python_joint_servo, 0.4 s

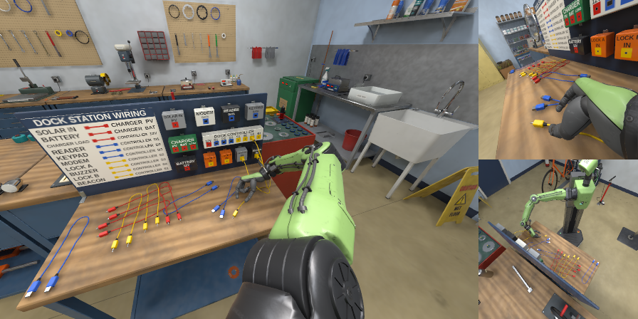R joints -46 86 62 67 117, 328 -504 46, -4 75 -66, 100 5 0, 16, tips 15 25 124, 15 69 126, 6 43 74, -10 40 66. Torso joints 715. Base. Head -60 36. Camera 94 -76 607, 41 -70 -58, -86 -50 0
arm.servo_j([-0.799, 1.502, 1.088, 1.170, 2.045])
arm.gripper.move(0.016)
arm.move_thumb(0.015, 0.025, 0.124)
arm.move_index(0.015, 0.069, 0.126)
arm.move_middle(0.006, 0.043, 0.074)
arm.move_ring(-0.010, 0.040, 0.066)
torso.move(0.715)
base.move(0.000, 0.000, 0.000)
head.move(-1.044, 0.620)

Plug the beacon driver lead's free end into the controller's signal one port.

arm.servo_j([-0.809, 1.501, 1.158, 1.138, 2.043])
